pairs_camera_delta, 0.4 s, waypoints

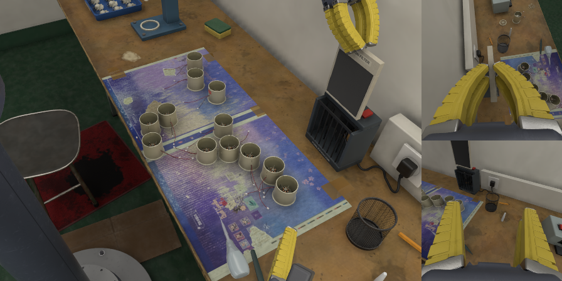R 182 191 555, 65 -34 67, 74 50 -46, 110. L 321 -197 765, 31 95 8, -90 32 -29, 7. Camera 772, 0 -67 -74

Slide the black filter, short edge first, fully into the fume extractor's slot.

R: position x=+0 y=+0 z=+0 | L: position x=+0 y=+64 z=+71 rotation rx=-0.1 ry=+0.0 rz=+0.0 grip=-7
